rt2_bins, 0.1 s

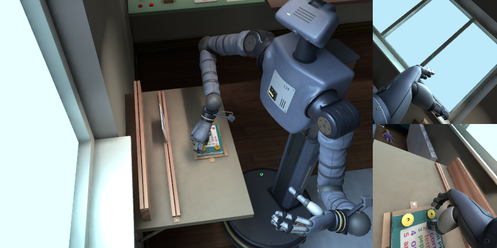R 369 -155 54, 0 0 -100, 85 53 0, 37, tips 15 21 124, 24 73 125, 7 73 125, -10 40 66, -22 39 59. L 392 380 444, 48 -87 13, -83 -50 -26, 96, tips 15 12 123, 21 -106 124, 4 -106 125, -13 -107 122, -28 -104 102. Camera 826 687 1313, -27 -60 -75, -90 43 -2

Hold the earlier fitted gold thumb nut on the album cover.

0 128 128 126 128 128 131 157 128 128 128 128 128 128 128 128 128 128 128 128 128 128 128 128 128 128 128 128 128 0 128 128 128 128 128 128 128 128 128 128 128 128 128 128 128
